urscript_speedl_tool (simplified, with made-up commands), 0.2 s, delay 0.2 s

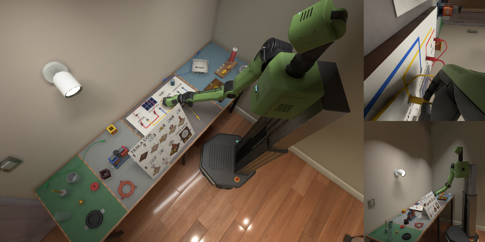R -111 1187 753, -54 52 66, -78 -2 -63, 0, tips 16 38 106, 19 53 108, 7 45 63, -10 44 55. Base. Camera 1238, 1 90 44, 100 -1 0

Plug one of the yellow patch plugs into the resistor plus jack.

speedl(in_tool([-0.003, -0.001, -0.002, 0.00, 0.00, 0.00]), a=5)
rq_move(255)
set_thumb([0.000, 0.000, 0.000])
set_index([0.000, 0.000, 0.000])
set_middle([0.000, 0.000, 0.000])
set_ring([0.000, 0.000, 0.000])
set_base([0.000, 0.000, 0.00])
